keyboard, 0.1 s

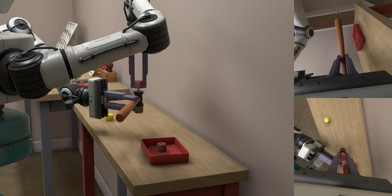R -28 270 1398, 0 100 0, 100 0 -8, 27. L -42 319 1329, 85 0 -53, 0 100 0, 21. Base. Camera 442, 0 22 98, 100 0 0

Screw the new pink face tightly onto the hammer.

R> f2 x27 L> x21
